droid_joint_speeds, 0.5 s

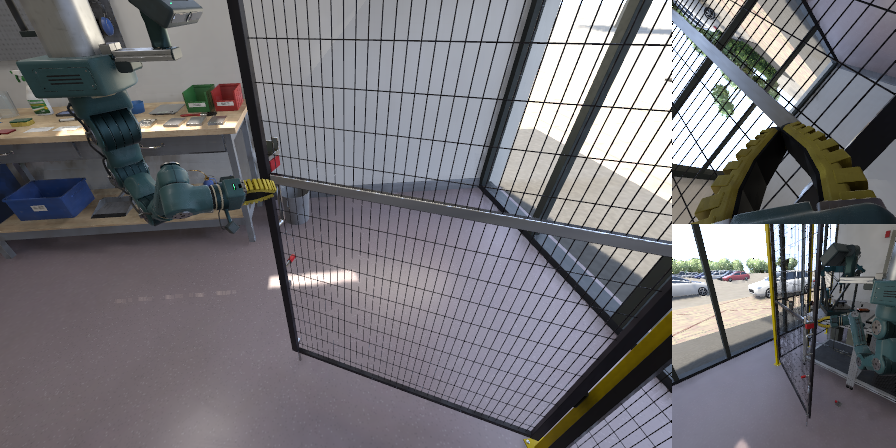R joints 46 -19 63 91 72 -85 82, 438 -160 1065, 87 46 -17, -39 44 -81, 0. Torso joints 242. Base. Camera 555 -892 1474, 6 80 -59, 100 -8 -2

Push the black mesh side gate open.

[-0.22, -0.10, 0.02, 0.09, -0.16, 0.14, 0.06, 0.99, 0.000, 0.000, 0.000, 0.000]
